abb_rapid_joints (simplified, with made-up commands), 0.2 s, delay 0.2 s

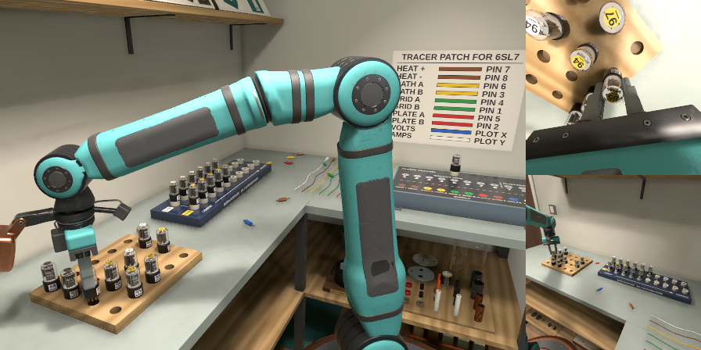R joints -13 2 106 0 72 -23, 649 139 81, 0 0 -100, -59 80 0, 27. Base. Camera 227 745 514, 11 -94 -33, -99 -11 -2
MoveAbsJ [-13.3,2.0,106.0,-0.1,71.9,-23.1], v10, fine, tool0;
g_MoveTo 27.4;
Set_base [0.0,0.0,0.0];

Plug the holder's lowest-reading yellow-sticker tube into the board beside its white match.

MoveAbsJ [-10.6,-0.6,99.9,-0.1,80.4,-24.4], v300, fine, tool0;
g_MoveTo 0.0;
